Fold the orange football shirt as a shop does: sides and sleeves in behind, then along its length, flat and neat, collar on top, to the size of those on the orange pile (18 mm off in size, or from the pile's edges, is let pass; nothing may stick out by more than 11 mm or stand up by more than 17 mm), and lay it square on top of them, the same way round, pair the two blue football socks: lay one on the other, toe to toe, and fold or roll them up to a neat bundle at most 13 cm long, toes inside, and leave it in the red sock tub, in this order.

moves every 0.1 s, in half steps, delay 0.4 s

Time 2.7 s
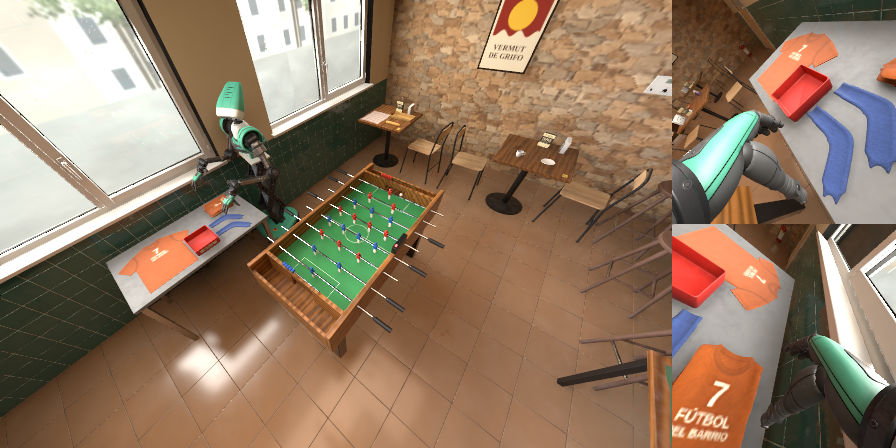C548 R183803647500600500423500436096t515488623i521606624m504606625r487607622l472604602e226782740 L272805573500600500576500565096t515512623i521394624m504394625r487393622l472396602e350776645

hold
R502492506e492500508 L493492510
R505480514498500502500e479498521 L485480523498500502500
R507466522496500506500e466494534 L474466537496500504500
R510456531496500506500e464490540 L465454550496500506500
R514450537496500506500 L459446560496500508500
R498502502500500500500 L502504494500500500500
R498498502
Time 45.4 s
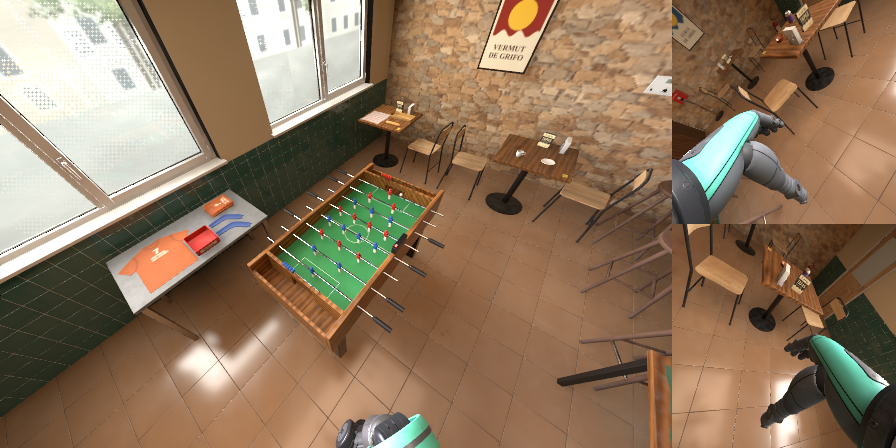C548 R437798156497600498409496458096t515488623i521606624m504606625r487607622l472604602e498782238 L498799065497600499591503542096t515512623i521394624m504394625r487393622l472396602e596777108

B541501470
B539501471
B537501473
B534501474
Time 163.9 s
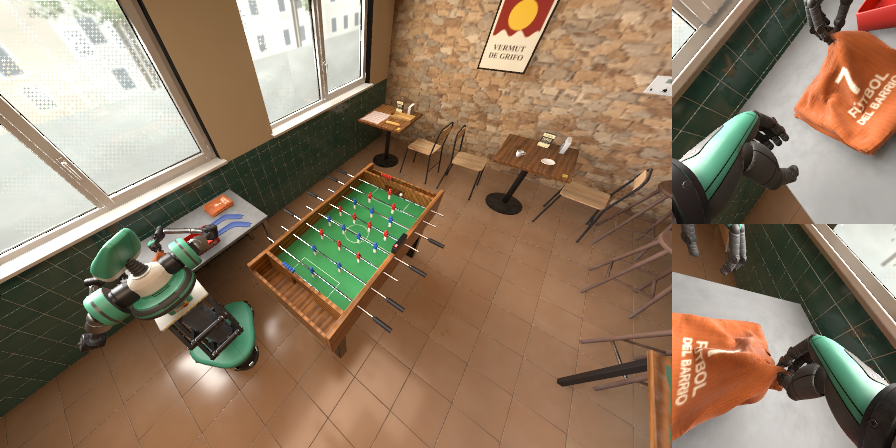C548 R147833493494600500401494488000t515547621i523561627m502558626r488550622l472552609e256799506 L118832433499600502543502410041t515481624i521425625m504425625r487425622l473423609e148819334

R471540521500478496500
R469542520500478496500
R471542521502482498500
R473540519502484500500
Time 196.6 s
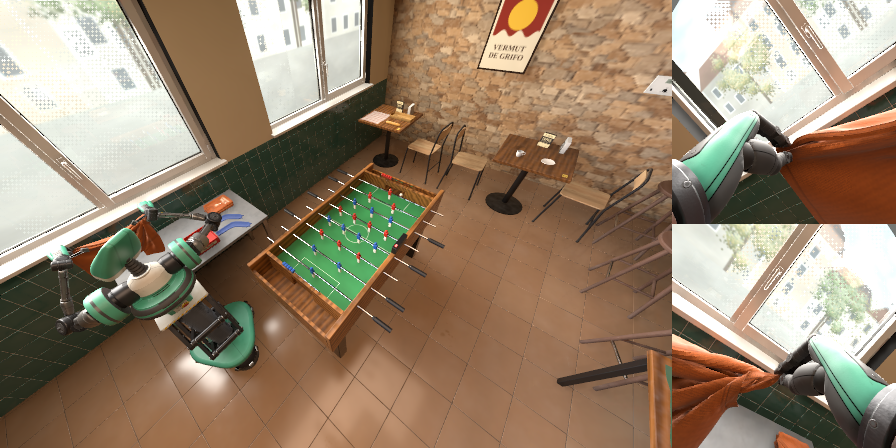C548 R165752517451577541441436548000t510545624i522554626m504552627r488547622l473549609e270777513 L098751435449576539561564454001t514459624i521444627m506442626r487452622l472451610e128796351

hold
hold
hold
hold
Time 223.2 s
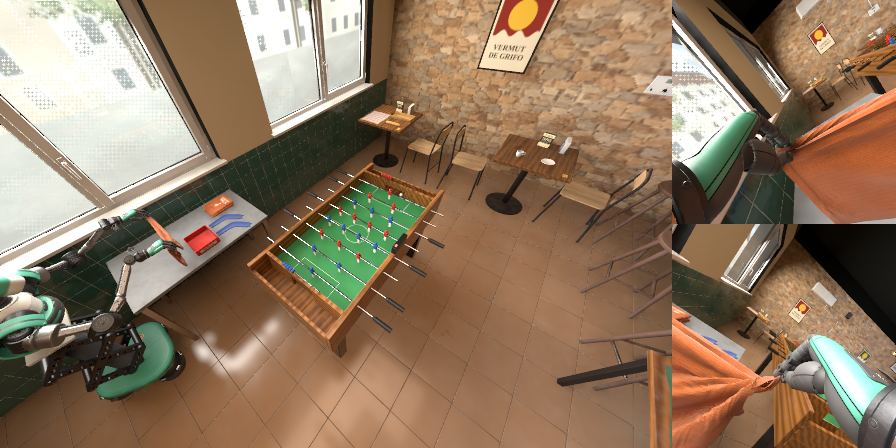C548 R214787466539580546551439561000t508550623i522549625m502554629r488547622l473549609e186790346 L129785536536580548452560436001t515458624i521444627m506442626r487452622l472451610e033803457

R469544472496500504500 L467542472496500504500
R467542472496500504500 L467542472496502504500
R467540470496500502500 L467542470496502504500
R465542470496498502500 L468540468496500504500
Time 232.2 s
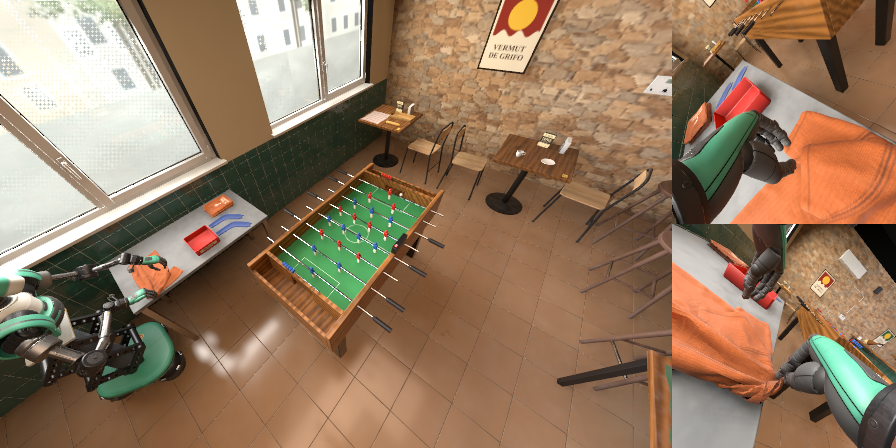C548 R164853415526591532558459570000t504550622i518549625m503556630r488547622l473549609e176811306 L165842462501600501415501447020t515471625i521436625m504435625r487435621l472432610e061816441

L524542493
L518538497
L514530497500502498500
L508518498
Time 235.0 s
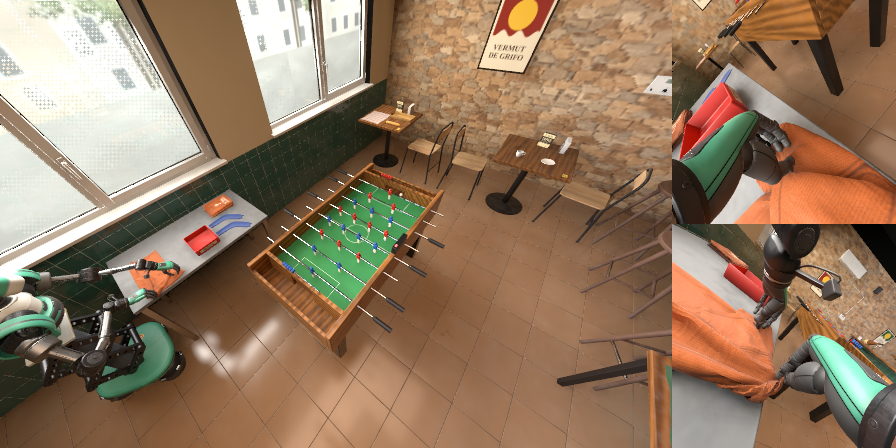C548 R164853415526591532558459570000t504550622i518549625m503556630r488547622l473549609e176811306 L179857460501600501414501449010t516464622i521440624m504438624r487440621l472438610e073815435

Lt500504501r500501500
L498506500t499503501
Lt499503501i500498501
Li500497501
R496496498498500500500 Lt500503501
R492494494 Lr500501500l500501500
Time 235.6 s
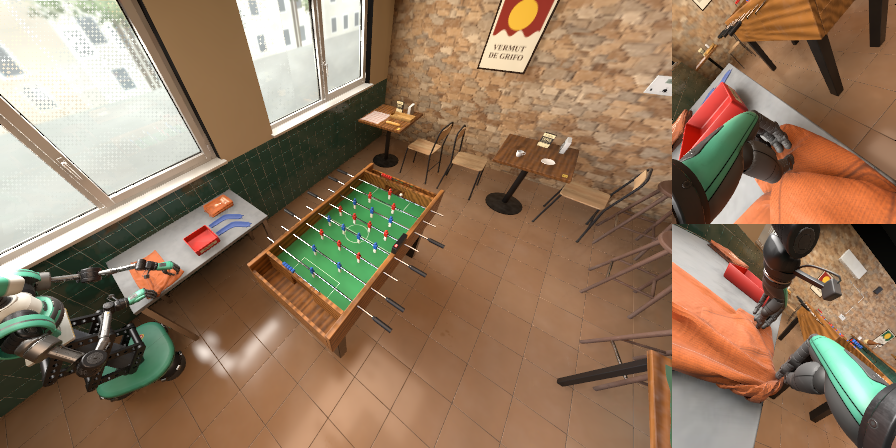C548 R164853415526591532558459570000t504550622i518549625m503556630r488547622l473549609e176811306 L179857460501600501414502449011t515466623i521441624m504438624r487442621l472440609e072815435

R489490489498498502500
R485488487496498504500
R483488485496500504500
R481488483496500504500
R479490481496500504500
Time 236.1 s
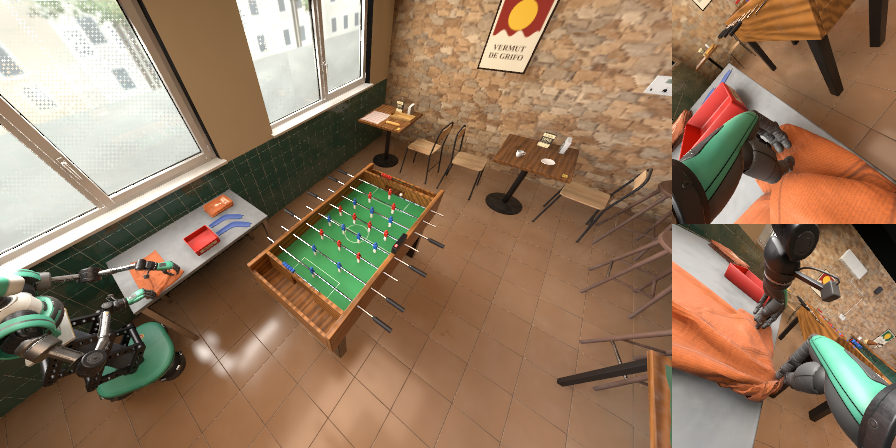C548 R162852414526592531558460571000t504550622i518549625m503556630r488547622l473549609e176811306 L179857460501600501414502449012t515466623i521440625m504438624r487443621l472441609e072815435

R479492481494500504500
R477494479494500504500
R475498479494500506500
R475500477494500506500
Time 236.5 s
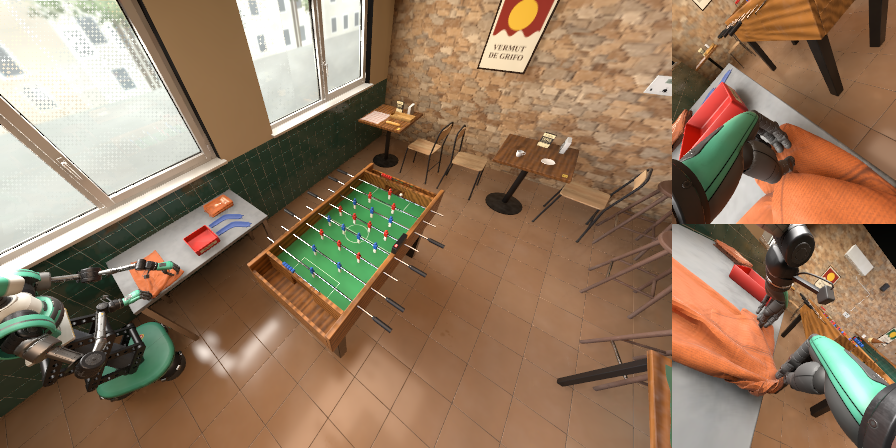C548 R158849410523593528559463572000t504550622i518549625m503556630r488547622l473549609e176810304 L179857460501600501414502449012t515467623i521440625m504438624r487443621l472441609e072815435

R477500477494500506500e502496496
R479502479494500504500
R479504481494500504500
R481506481494500506500
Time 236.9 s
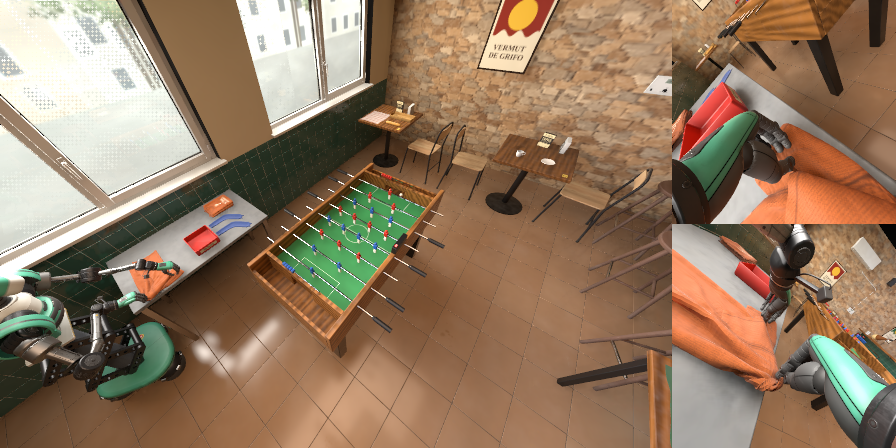C548 R153849405520595524560469573000t504550622i518549625m503556630r488547622l473549609e176811303 L179857460501600501414501449013t515467623i521440625m504438624r487443621l472441609e072815435

R483504483
R487506485496500504500
R489506489 L498506502
R494504496t513521492i501485494m502484492
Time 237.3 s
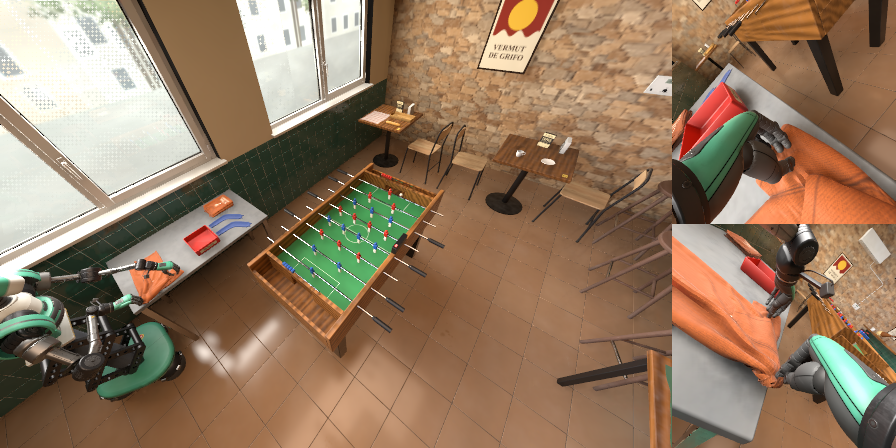C548 R149850401517596520561474575000t504550622i518549625m503556630r488547622l473549609e175810302 L179857460501600501414501449013t516468624i521440625m504438624r487443621l472441609e072815435

Rt514525489i501483492m502483491
Rt513529486i499481491m502482490
R500500500t510526486i497488493
Rt509518492i499494497m502484492
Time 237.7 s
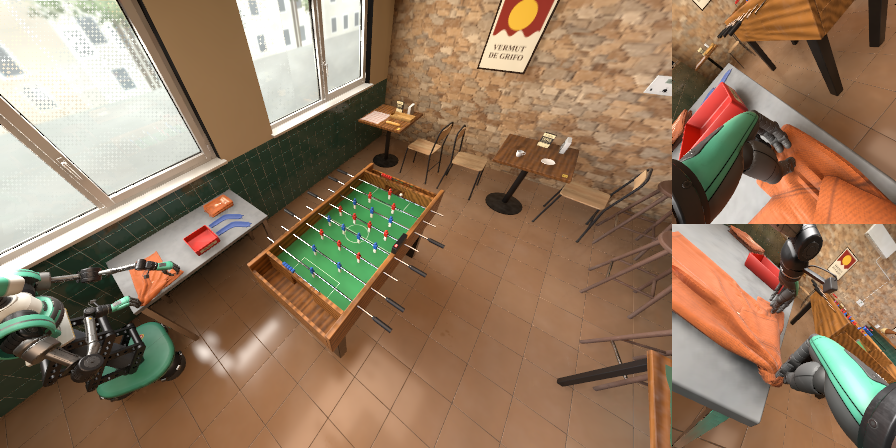C548 R146851398516597518562476575000t504550622i518549625m503556630r488547622l473549609e175811301 L179857459501600501414501449014t516468624i521439625m504438624r487443621l472441609e072815435

Rt509515494i499495498
Rt509519491i499493496
Rt509514494i501493497m503485492
Ri499494497
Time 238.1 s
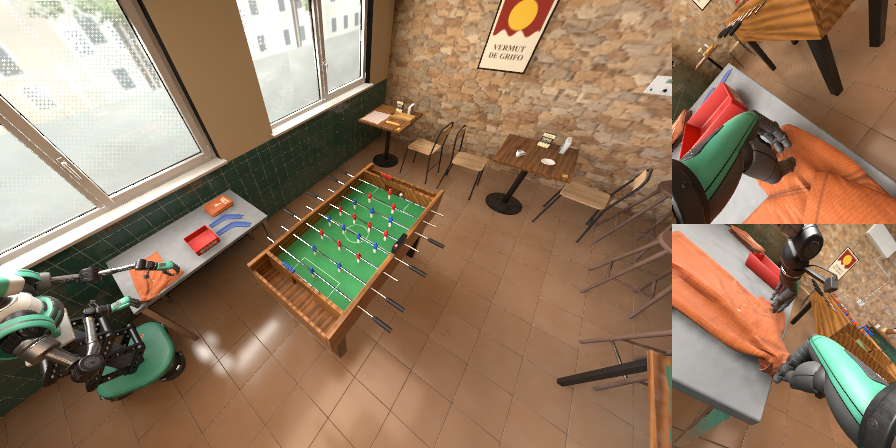C548 R146851398515597518562476575000t508553622i520541622m500556630r488547622l473549609e175811301 L179857460501600501414501449014t516468624i521439625m504438624r487443621l472441609e072815435

Rt508517493i498494497m502484492
Rt508520491i497492496m501483492
Rt508519491
Rt508517493i497494497m502484492
Rt509521490i497491495m503483491
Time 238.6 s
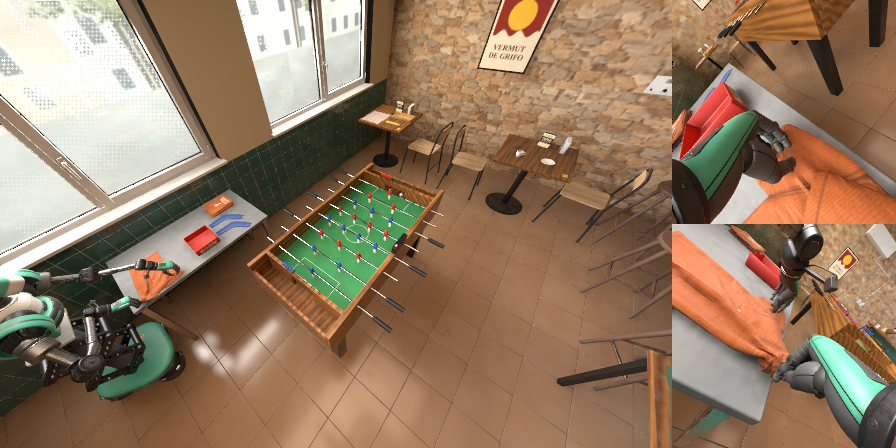C548 R146851398516597518562476575000t510552622i521543623m504556630r488547622l473549609e175811301 L179857460501600501414501449014t516468624i521439625m504438624r487443621l472441609e072815435

Rt509525487i498489494m502481490
R498490508502498500500t508521490i498490495m500482491e480516491 L500504502
R505428554517488489500t506513494i499495497m498484492e403568479 L500490502e503494486
R509448514506498494500e329572433 L500470502502500500500e503480472
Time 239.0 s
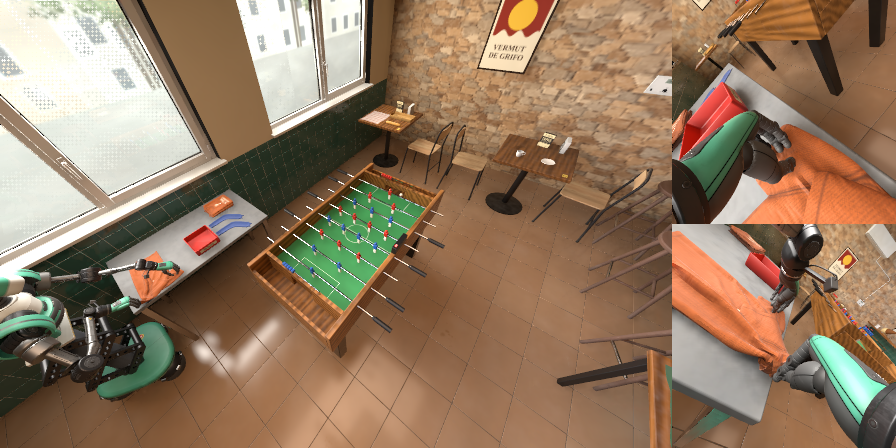C548 R146851398516597518562476575000t510553622i521543623m505556630r488547622l473549609e175811301 L179857460501600501414501449014t516468624i521439625m504438624r487443621l472441609e072815435

R502488460490508503500t508515494i498494497m502483492e332524421 L498452500e506464468
R490488457490506505500t508519491i498493497m503483491e382484448 L498444498t499503500i500497500m500497500r500492500l500493500e506456470
R495464486t509523488i498491495m503481490e417478482 L498450498e507456472
R500462500t510527485i499486492m502480489e428476492 L502462502l500493500e507458474
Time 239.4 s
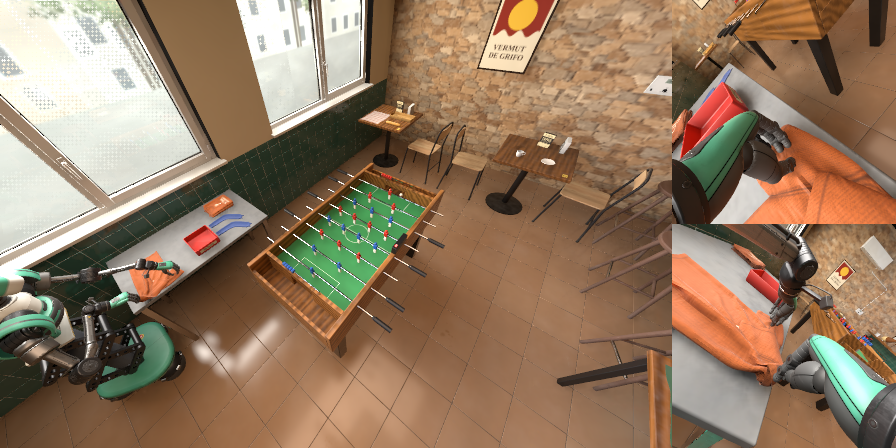C548 R147842405518595525557469576000t509554622i521542622m502557630r488547622l473549609e167817299 L179856460501600501414501449015t516469624i521438625m504438625r487443621l472441609e073814434

R500476502t507490503i501507503m503494496r500504500l500504500e432472493 L502480502e505460472
Re442484495 Le505476478
R498500498500500500500t505489503
Rt505497501i500503501m500492496
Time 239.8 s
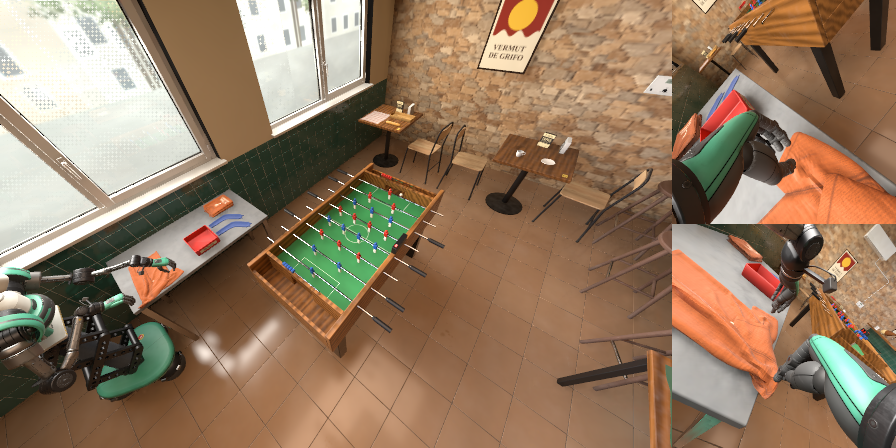C548 R146837398515597519561476575000t509555621i520541622m504557630r488547622l473549609e136817288 L179843459501600501414501449021t515471624i521435625m504435625r487436621l472435610e075804426

R502498502t505500500i500502501
Rt504500500i501502501m500493496
Rt504497501i501504502m500494497 L498498500t500503500i500497500m500497500r500496500l500496500
R502498502t503491502i502509503m500500498r499504500l499505501 L490494503500498500500t500506500i500494500m500493500r500493500l500493500
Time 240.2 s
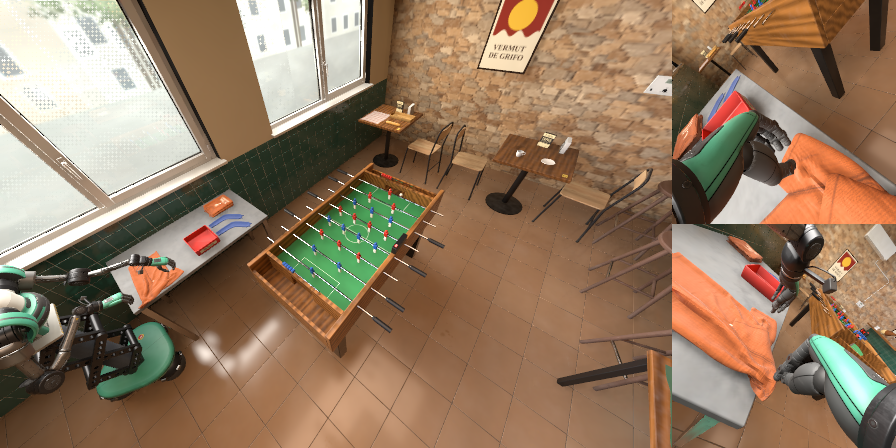C548 R146836398515597518561476575000t510551622i521545624m504556629r488551622l473553609e128815287 L179843459501600501414501449021t515471624i521435625m504435625r487435621l472433610e075800423

R506498504498500502500t503480503i503518503m500511500r499514501l499511501 L480492509500496500500i500494500e481506513
R512498509t503473503i503526503m500512498r500519500l499519500 L471488515498496500500e471506525
R513496513t502474502m501514499r501514500l500513500 L465488518498494500500e464504530
R515496517498500502500t501485500i500514499m501510498r501509499l501508500 L459488522500494500500e458504534
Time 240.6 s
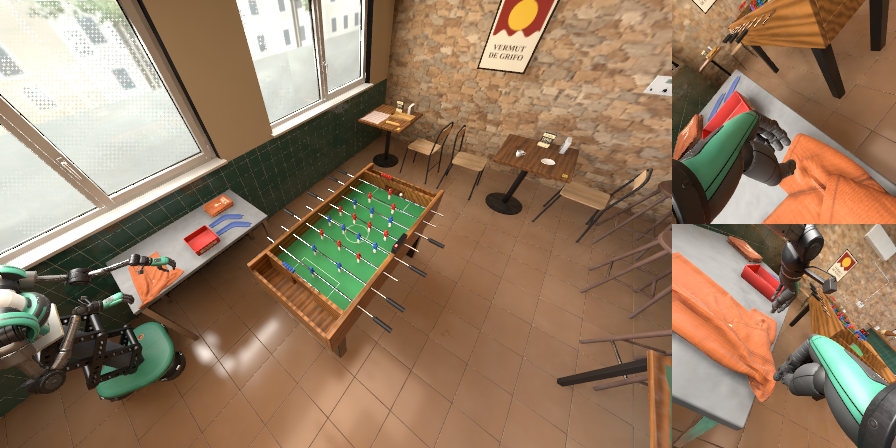C548 R146836398515597519561476575000t510550621i521545624m503556628r488552622l473554609e129815288 L178843460501600501414501448026t515474624i521433625m504433625r487432621l472430610e075801424

R517496519i498506499r500506499l501507499 L455486524500494500500e454502536
R519498521498500502500 L449488525498492500500e452500538
R523498523498502504500t501499500 L447488527498490500500e455508522
R527498527496500504500i499500500l500501500 L442494531498490502500e456514508
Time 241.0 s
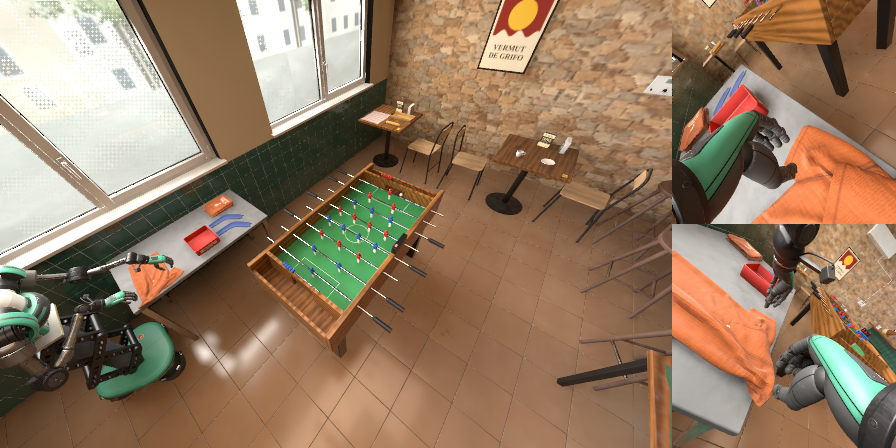C548 R149835401514598517561478576033t513523624i524570627m504570626r488570622l472570610e130817291 L171840464501600501417502445033t515477624i521429625m504428625r487428621l472426610e067802430

R529498529496498504500 L440496533500492502500
R530500536496496504500 L436498537500492500500
R532500542494496504500 L434498539500490500500
R534498546494496504500 L432498541500490500500
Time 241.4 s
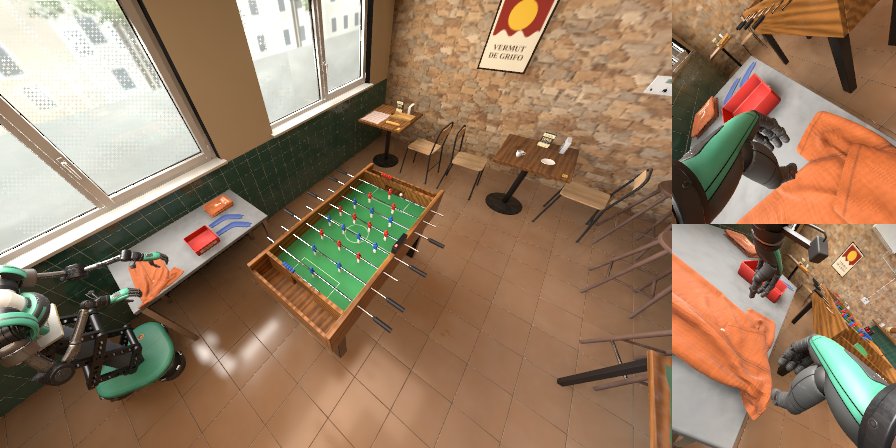C548 R154835406512598515562481576038t514520624i522573626m504573626r487574621l473576609e133819298 L160838470501600500421501439034t515477624i521429625m504428625r487428621l472426610e057804434

R536496550494496506500 L432498541500492502500
R535496554494496506500 L432500541500492502500
R535498556494496506500 L436500539500490500500
R533500556496494504500 L440500537500490500500
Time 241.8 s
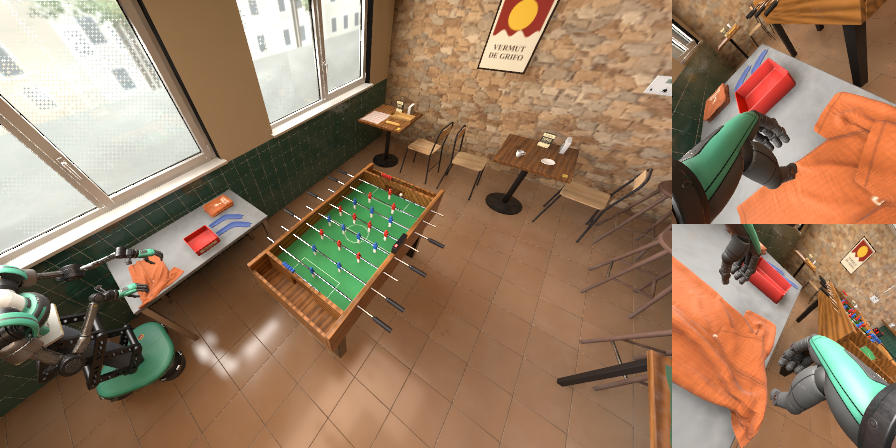C548 R160836414509599510560486579038t514520624i522573626m504573626r487574621l473575609e138820310 L146838478502600501425502434034t515477624i521429625m504428625r487428621l472426610e046806436

R533500556496494504500 L444500535500492502500
R531504556498494502500 L448504533500494502500
R529508558498494502500 L452508532500494500500
R525514557498494502500e532476546 L456512532
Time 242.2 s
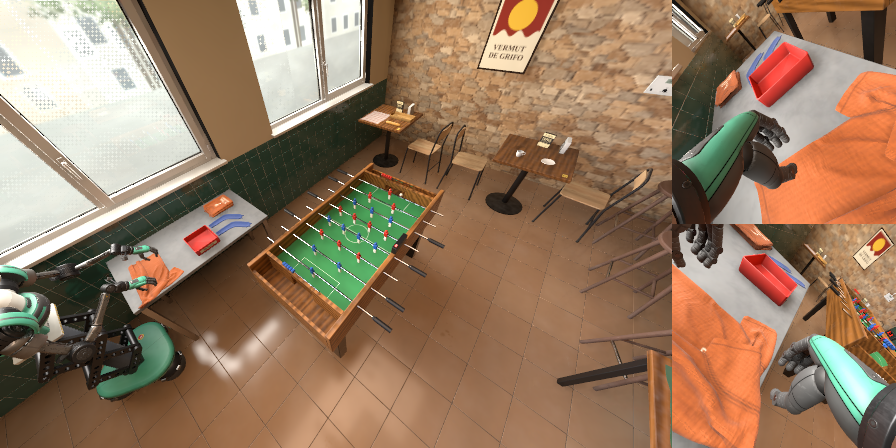C548 R168836426504600506558493581038t514520624i522573626m504573626r487574621l473575609e143819324 L132838486501600501430501429034t515477624i521429625m504428625r487428621l472426610e035807438

R525516557498494500500e538472542 L461514528500496500500
R525518553498496500500e526476541 L465514524500494500500
R521518551500496502500e520476541 L467516522
R518516547500496502500e524472535 L471514521500496500500
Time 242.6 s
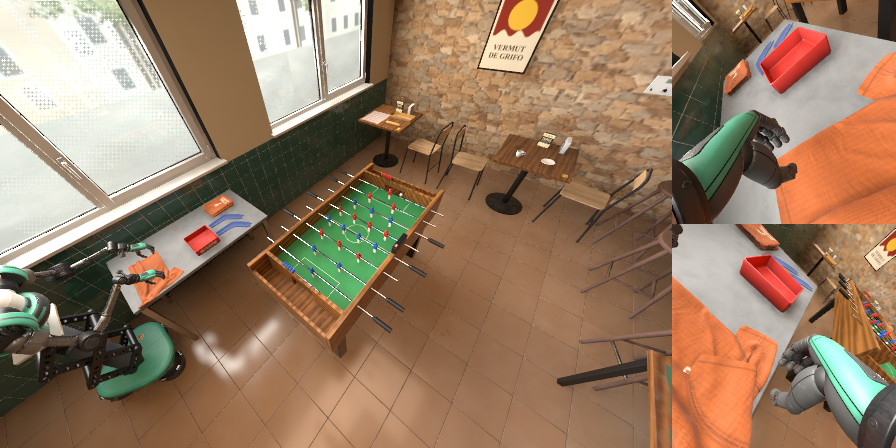C548 R173837438502600503554496584038t514520624i522573626m504573626r487574621l473575609e148815336 L121840493501600501433501426034t515477624i521429625m504428625r487428621l472426610e027806438

R516516541500496500500e528468531 L475514517
R514514535500496500500e525470527 L481512513500496500500
R513512529e515478525 L485508511
R507506516500498500500 L492506506
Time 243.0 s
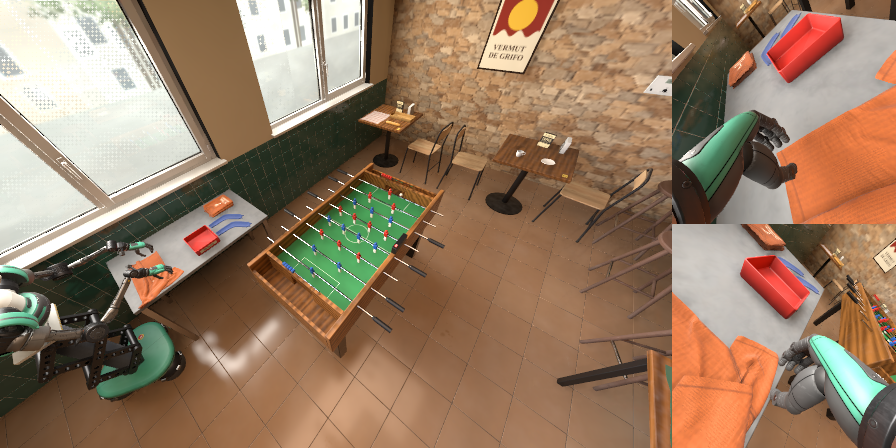C548 R178841450501600501551498586038t514520624i522573626m504573626r487574621l473575609e154809345 L114843499501600501435501424034t515477624i521429625m504428625r487428621l472426610e023805438

R502502506
hold
hold
R500502498 L488500493
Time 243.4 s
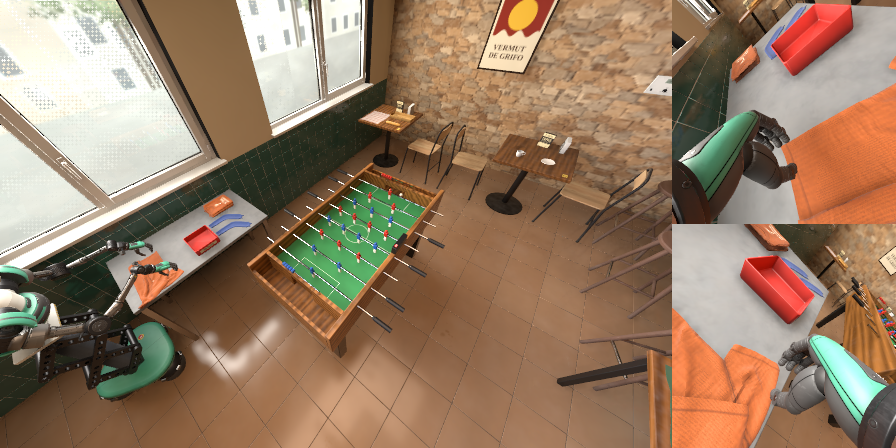C548 R181844456501600501549499587038t514520624i522573626m504573626r487574621l473575609e157804350 L111845501501600500437501423034t515477624i521429625m504428625r487428621l472426610e021805437

R502506500 L479502487500502502500
R504512500 L469508482500504502500
R504516500e510494499 L467512480500506500500
R504522500500498502500e516492495 L469518482500506500500
R506526500e510494497 L475522485500506500500
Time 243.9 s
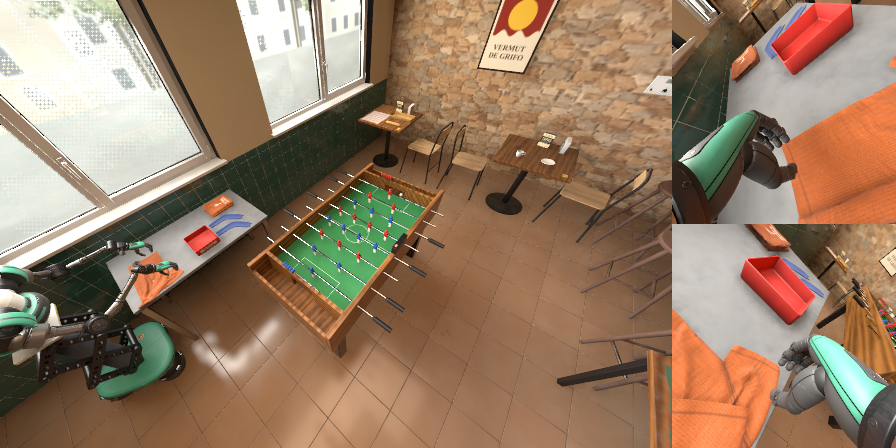C548 R181845456501600501549499587038t514520624i522573626m504573626r487574621l473575609e157804350 L109846500501600501437501423034t515477624i521429625m504428625r487428621l472426610e019805437

R504530500 L483526487
R504530500 L490526492
R500532500 L494528494
R500526500 L496524496
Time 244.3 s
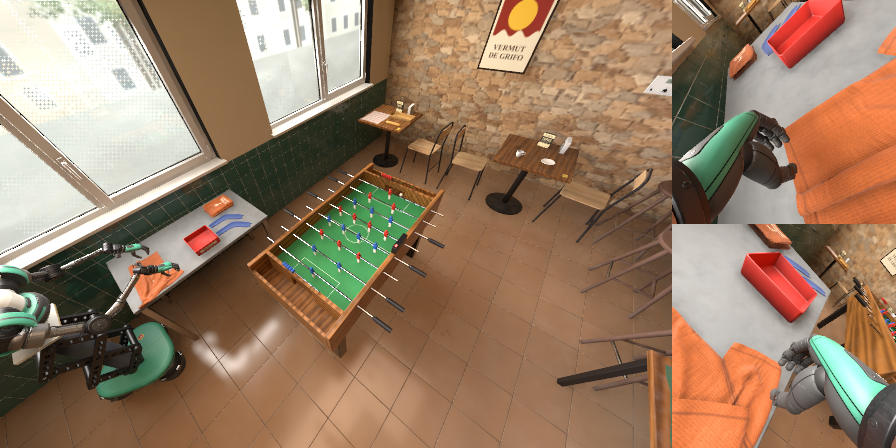C548 R181849456500600501548499588038t514520624i522573626m504573626r487574621l473575609e159803350 L102849496501600501434501425034t515477624i521429625m504428625r487428621l472426610e011805434

R500514500 L498514498
R500504500
hold
hold
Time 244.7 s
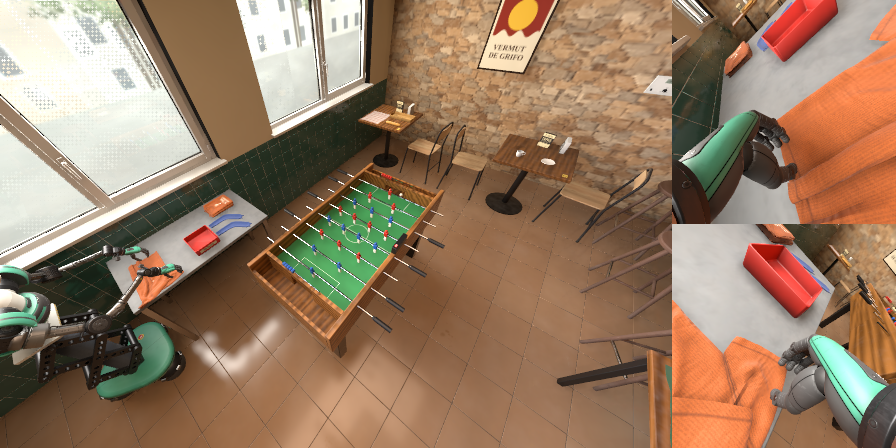C548 R182855456500600501548500588038t514520624i522573626m504573626r487574621l473575609e158804350 L100855494501600501433501426034t515477624i521429625m504428625r487428621l472426610e010806432

R498502500 L502502502
R498504500 L506504502
R498506500500498498500 L508506502
R500506500 L506504502
hold
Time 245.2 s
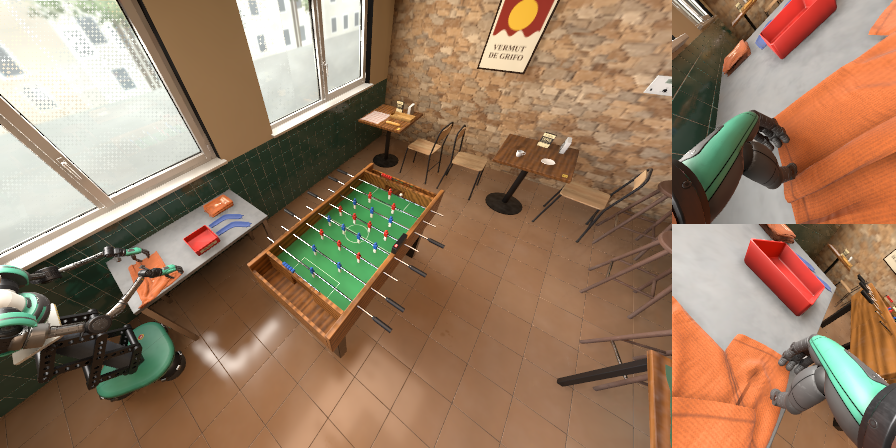C548 R182856456500600501548499588038t514520624i522573626m504573626r487574621l473575609e158804350 L100856494500600501433501426034t515477624i521429625m504428625r487428621l472426610e010806432

hold
L500500500
hold
hold
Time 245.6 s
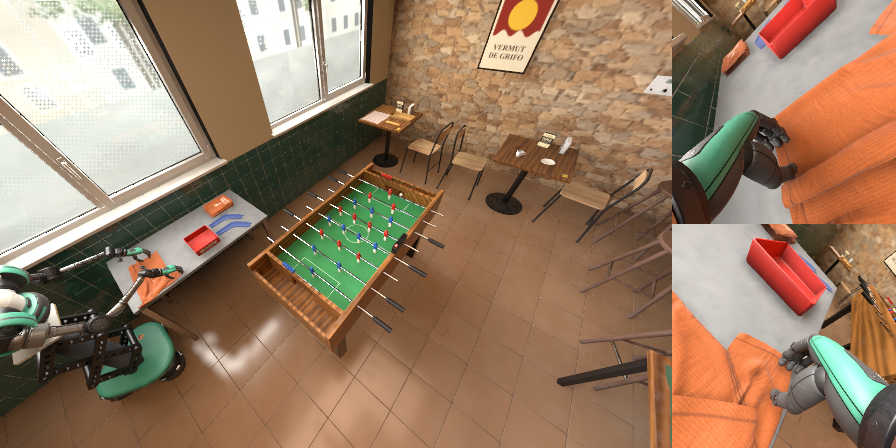C548 R182858456501600501547499588038t514520624i522573626m504573626r487574621l473575609e157804350 L102857495500600501433501426034t515477624i521429625m504428625r487428621l472426610e011806432

R500502500 L500502500
R500504500 L500504500
R498506500 L500506500
R500508498 L500506500m500500501
R500508498 L500506500
R500510500t501501501 L500508500t501501501
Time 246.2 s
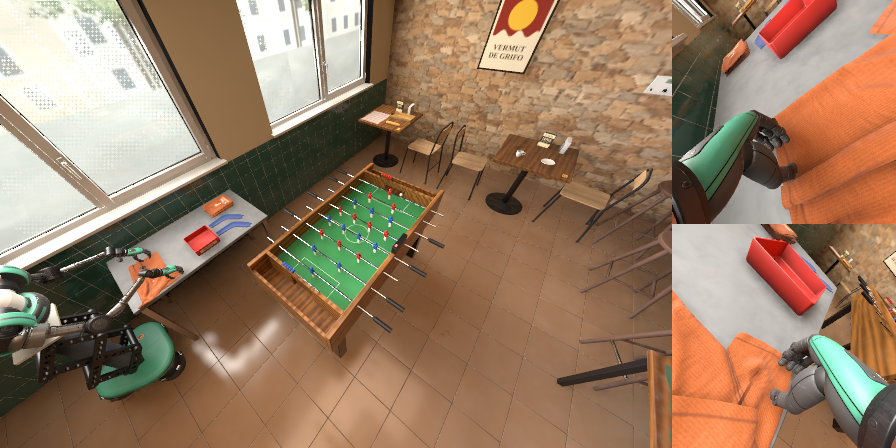C548 R182858456501600501547499588038t514520624i522573626m504573626r487574621l473575609e157804350 L102858495501600501433501426033t515477624i521429625m504428625r487428621l472426610e012807432

Ri499500499 Li500499501
hold
Rm500499500
R502508498 Lm500499501
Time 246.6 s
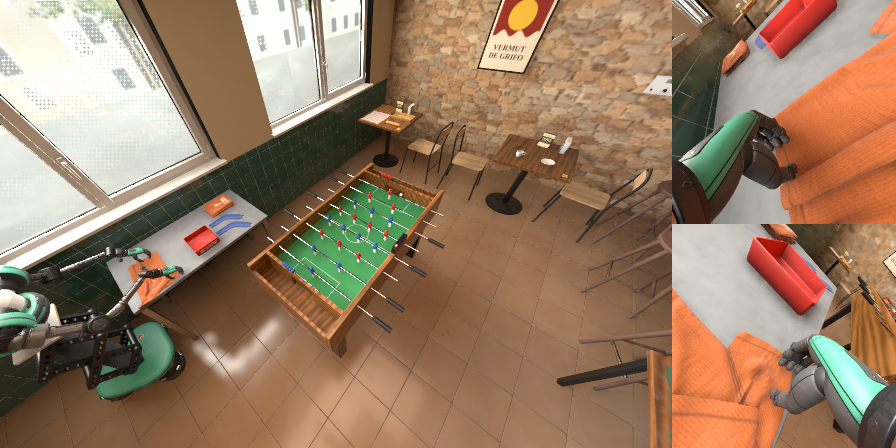C548 R182859456501600501547498588038t514520624i521573626m504573625r487574621l473575609e157804351 L102858495501600501433501426033t515478624i521429625m504429625r487428621l472426610e012807432

Rt502500500 Li500498500
Rt502500500
hold
Lm500498500
R500508500t501503500i500498500m500497500r500498500l500497500 Lt501496500i500502500m500503500r500502500l500502500
Rt501505500i500496500m500495500r500496500l500495500 Lt500494500i500505500m500505500r500504500l500505500
Rt500505500m500495500r500496500
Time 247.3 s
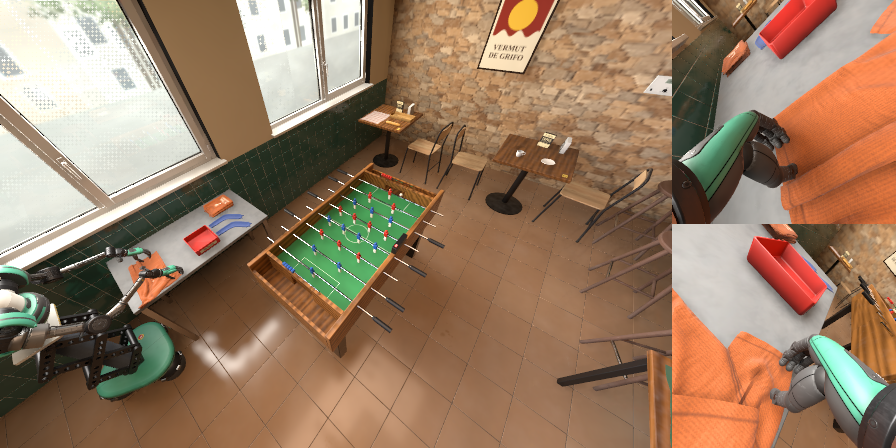C548 R182859456501600501547499588037t515521624i521573625m504572625r487574621l473575609e157804351 L102858495501600501433501426034t515478625i521429625m504429625r487428621l472426610e012807432

Rt500505500i500496500m500495500r500496500l500495500 Lt500494500i500505500m500505500r500504500l500505500
Rt500505500i500496500m500495500r500496500l500495500 Lt500494500i500505500m500505500r500504500l500506500
Rt500505500m500495500r500496500l500495500 L498508500t500494500i500505500m500505500r500504500l500506500
Rt501505500i500496500m500495500r500496500l500495500 Lt501494500i500505500m500505500r500504500l501506500
Rt501506500i500496501m500495500r500496500l500495500 Lt501494500i500505500m500505500r500504500l501506500
Rm500495500r500496500l500495500 L500508500t500494499i500505500m500505500r500504500l500506500
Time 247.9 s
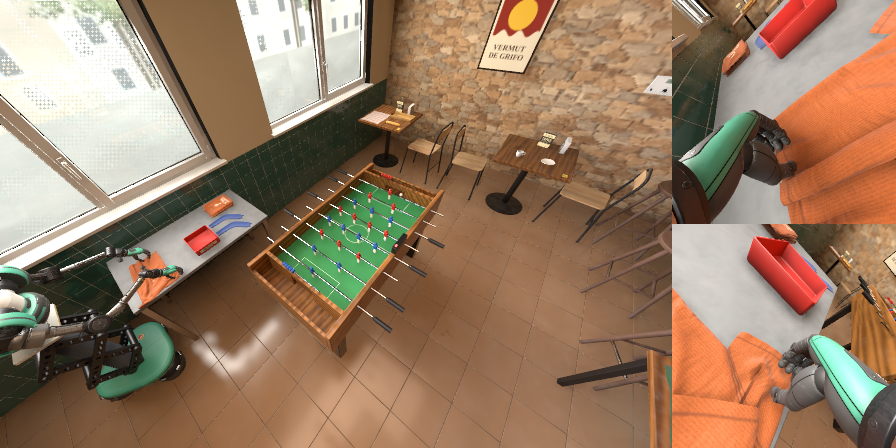C548 R182859456501600501547499588029t515524625i521569625m504567625r487570621l473570609e157804351 L102858495501600501433501426024t515473625i521434625m504434625r487432621l472431610e012807432

Rt500506500i500495500m500495500r500496500l500495500 Lt500494499i500506500m500505500r500504500l500506500
R502510498t500506500i500493500m500495500r500496500l500495500 Lt500494500i500506500m500505500r500504500l500506500
Rt500506500i501493500m500495500r500496500l500495500 Li500506500m500505500r500504500l500506500
Rt500506500i500494500m500495500r500496500l500495500 Lt500495500i500506500m500505500r500504500l500506499
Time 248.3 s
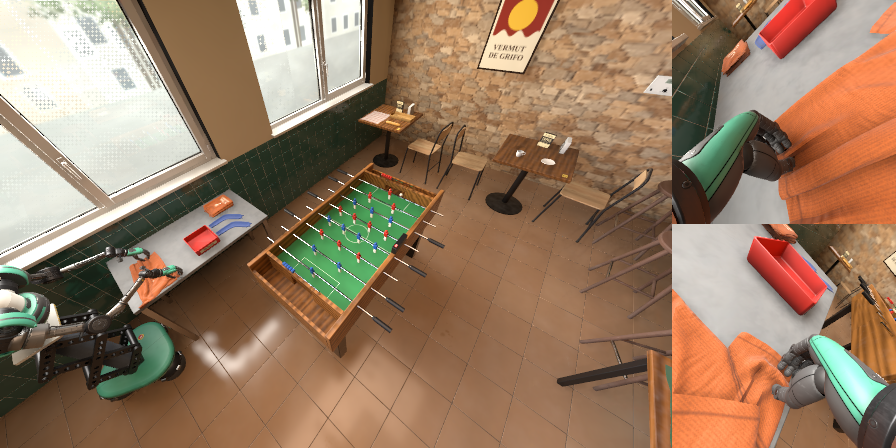C548 R182859456501600501547499588018t515529625i521564626m504560625r487564621l472563609e157804351 L102858495501600501433501426010t515466625i521440626m504441625r487438621l473440610e012807432

Rt500507499i500493499m500494499r500496500l500495500 Lt500492499i500507499m500506500r500504500l500505499
Rt500506499i500493499m500494499r500496500l500495500 Lt500493499i500508498m500506499r500504500
R502508500t500502499i500493499m500494499r500496500l500495500 Lt501489496m500504498r500506500
Ri500494499m500495500r500495500l500496500 Lt503472489i498516494m501508496r500508500
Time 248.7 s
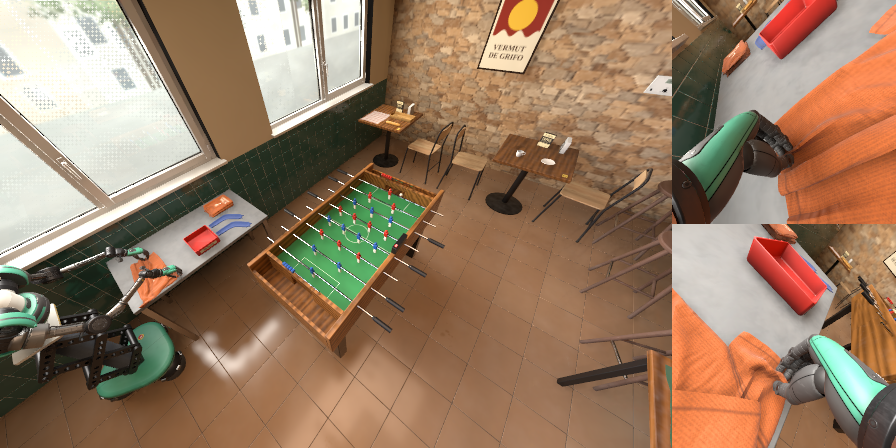C548 R182858456501600501547498588007t515534625i521557626m504555626r487559621l472557609e157804351 L102858495501600501433502426002t515463625i521445626m504446626r487443621l472447610e012807432

Rt501510497m500497499r500494500 Lt505458478i497523489m501512493r500506500
R500510498t503527490i499488494m501494496r500493500 Lt507453474i497526487m501514493
Rt505541480i498481490m501490493 Li497526487
R500508498t506545476i497478488m502488493 Lm502513493
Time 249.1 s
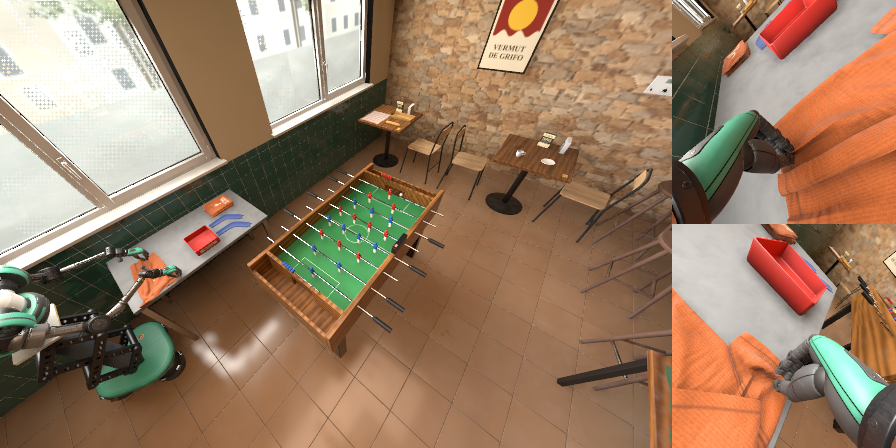C548 R182858457501600501547499588001t515535625i521552626m504550626r487555621l472551609e157804351 L102857495501600501433502426000t515463626i522448626m504448626r487448621l472451609e012807432

Rt506542476
R502508498
Rt506541476
hold
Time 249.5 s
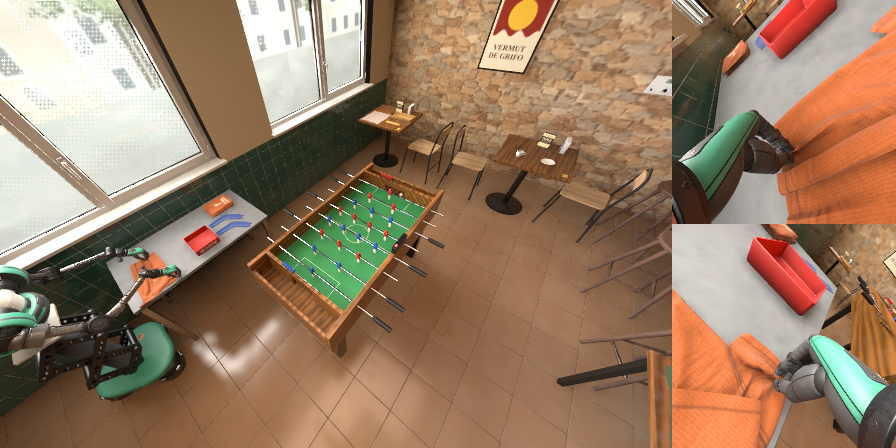C548 R182859456501600501547498588000t515538625i522552626m502549625r487547622l472549609e157804351 L102858495501600501433501426000t515462626i521448626m509448626r487453621l472451609e012807432

R502510500
hold
L500508498
hold
R502508498
hold
L500510500
hold
L500508498
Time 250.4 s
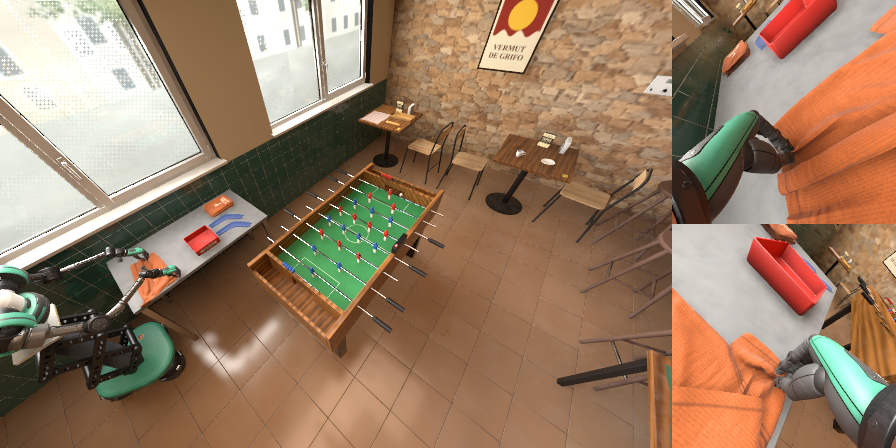C548 R182859456501600502547498588000t515539624i522553626m502549625r487547621l472549609e157804350 L102858495501600501433501426000t515462626i522448626m509448626r487453621l472451609e012807432

hold
hold
R502510498
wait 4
R502504500 L500502500
R502492500e488488501 L500490500500500500500e502488494
R502474500500500500500e480474503 L500474500e505474490
R500456500e480458503 L500456500e505460490
R498448498t506541476i496474487m503488493e484456501 L498448498e504456494
R498448498e488456501 L498450500e504458496
R500456500e488458501 L500458500e504460494
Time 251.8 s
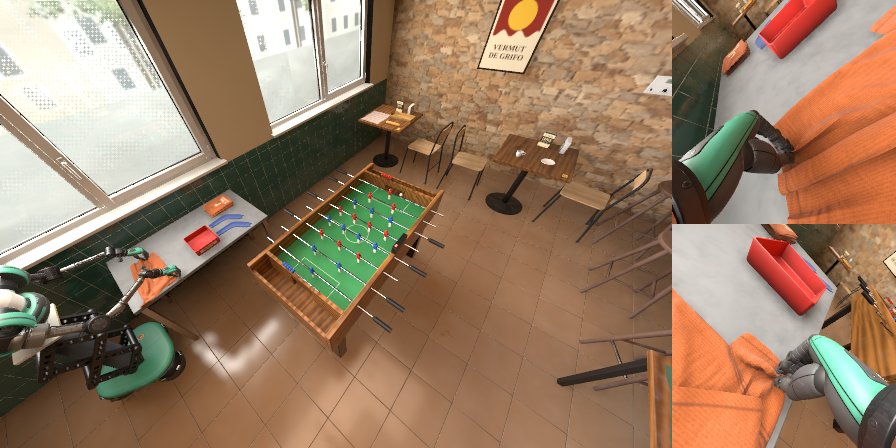C548 R182858456501600501547499588000t515540624i522553626m502549625r487547621l472549609e156804351 L102857495500600501433501426000t515462626i522448626m509448626r487453621l472451609e012806432

R500462500e490458503 L502462500e504460494
R500462500m500486493e490456501 L502460500e504460494
R500460500e490456501 L500460500e504458494
R500462498e490456503 L498462500e502458496
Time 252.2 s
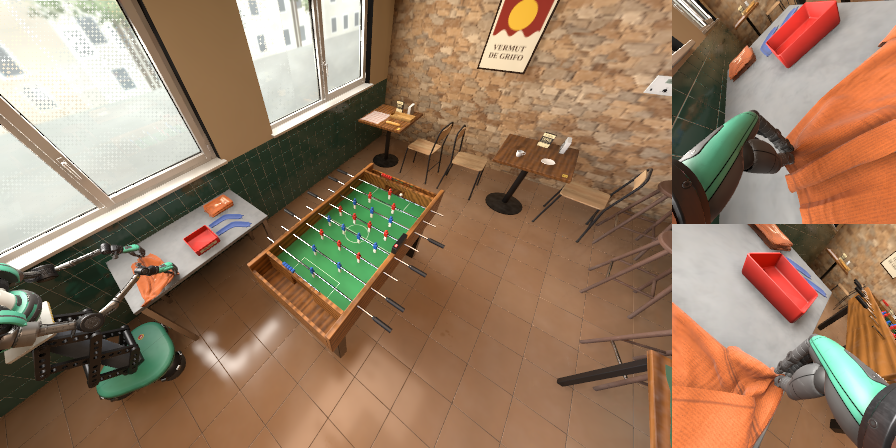C548 R182847456501600502547498588000t516541624i523553626m504549626r487547621l472549609e153795351 L102846495501600501433502426000t515462626i522448626m509448626r487453621l472451609e012797430

R498462498e492456502 L498460500e502458496
R500460500e492456502 L500460500e502460494
R500460500e492458504 L500460500e504460494
R500464500e490458503 L500464498e504460494
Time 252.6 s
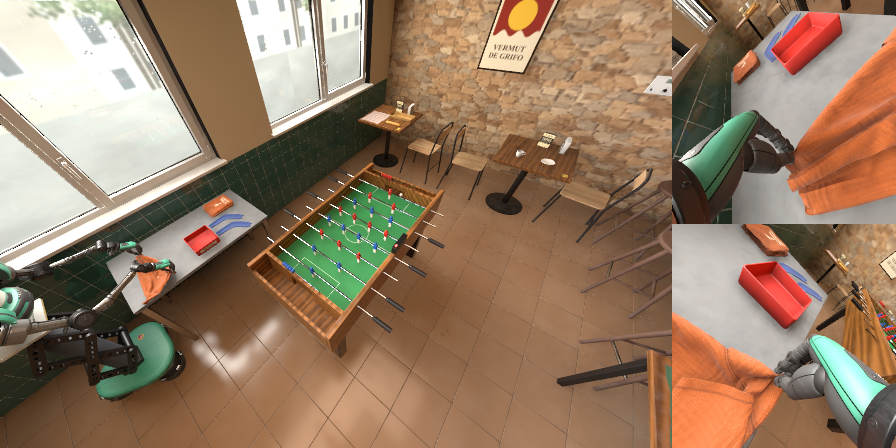C548 R182837457501600502547498588000t516540624i523553626m505549626r487547621l472549609e150783352 L102836495501600501433501426000t515462626i522448626m509448626r487453621l472451609e013786429

R498466500e490458505 L500466498e504460494
R500474500e490462505 L498476500e504466494
R500488498e490480503 L498488500e504482494
hold
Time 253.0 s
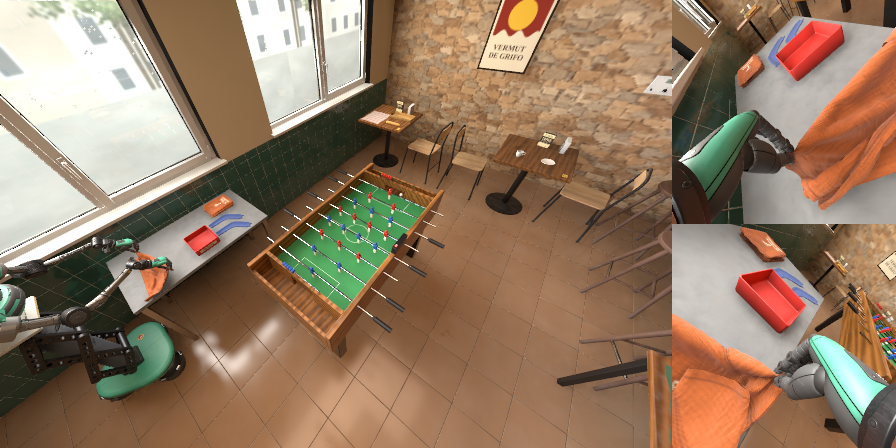C548 R182829456501600501547498588000t516540624i523553626m505549626r487547621l472549609e148774352 L102828495501600501433501426000t515462626i522448626m509448626r487453621l472451609e014778428

hold
hold
hold
hold
